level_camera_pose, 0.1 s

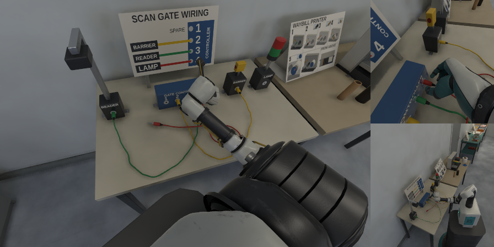R 95 535 549, -35 79 50, 92 21 32, 15, tips 15 25 125, 15 68 126, 7 43 74, -10 40 66, -21 39 59. Base. Head -40 52. Camera 612, 3 81 59, 100 -3 0
R524634387465579550592521532015t500500500i500500500m500500500r500500500l500500500 B500500500 E500500

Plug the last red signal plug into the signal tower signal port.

R525626385465579550592521532015r500500499l499500500
